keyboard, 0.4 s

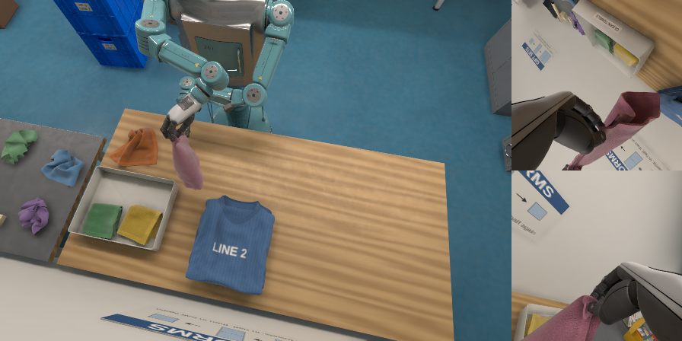R -258 760 416, -40 85 -35, -63 -53 -56, 2, tips 14 42 122, 19 59 125, 4 60 125. L -280 935 516, 49 -5 -87, 87 0 50, 0, tips 15 -42 122, 21 -56 124, 4 -57 124. Base. Camera 1982, -1 93 37, 100 1 0

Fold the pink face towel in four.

R> x2 thumb 0 1 -1 index 0 -2 0 L> s2
